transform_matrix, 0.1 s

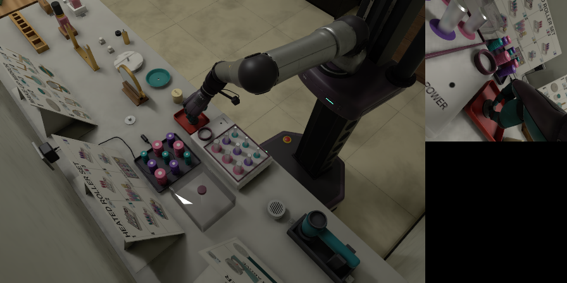R 471 -250 29, 10 -33 -94, 95 31 0, 3, tips 15 34 124, 16 59 126, 7 45 63, -10 43 56, -22 42 51. Base. Camera 799 441 1067, -27 -45 -85, -84 54 -2
matrix: -0.294 0.950 0.105 0.471 0.892 0.312 -0.327 -0.250 -0.344 -0.003 -0.939 0.029; gripper: 0.003; thumb: 0.015 0.034 0.124; index: 0.016 0.059 0.126; middle: 0.007 0.045 0.063; ring: -0.010 0.043 0.056; little: -0.022 0.042 0.051
base: 0.000 0.000 0.000

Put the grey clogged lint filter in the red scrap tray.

matrix: -0.293 0.950 0.105 0.471 0.892 0.312 -0.328 -0.250 -0.344 -0.002 -0.939 0.029; gripper: 0.010; thumb: 0.015 0.027 0.124; index: 0.015 0.066 0.126; middle: 0.007 0.044 0.065; ring: -0.010 0.042 0.058; little: -0.021 0.041 0.052
